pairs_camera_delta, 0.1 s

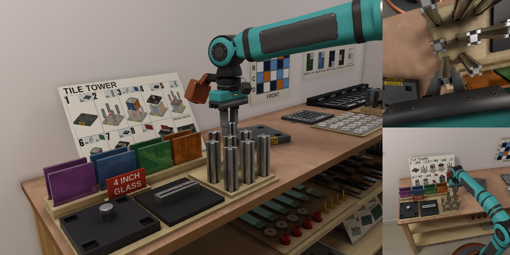R 110 9 892, 5 96 27, -79 21 -58, 24. Base. Camera 371, -5 -96 -27

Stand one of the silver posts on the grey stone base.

position x=+11 y=-29 z=+7 rotation rx=+0.0 ry=+0.7 rz=+0.1 grip=-23 | base forward=+0 left=+0 turn_left=+0.0
